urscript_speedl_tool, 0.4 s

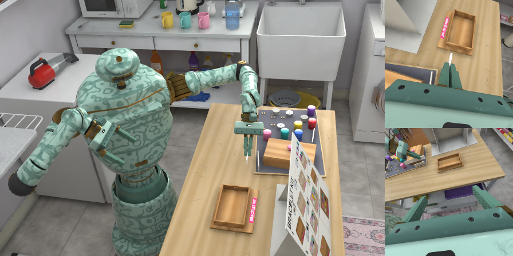R -309 912 1082, 77 62 -15, -22 3 -98, 110. L 129 1049 1186, -13 73 -67, -98 1 20, 3. Base. Camera 2013, -5 61 79, 100 8 0

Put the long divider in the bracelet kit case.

speedl(in_tool([0.000, 0.000, 0.000, 0.00, 0.00, 0.00]), a=5) # right
rq_move(0) # right
speedl(in_tool([0.176, 0.034, 0.161, -0.01, 0.01, 0.03]), a=5) # left
rq_move(254) # left
set_base([0.000, 0.000, 0.000])
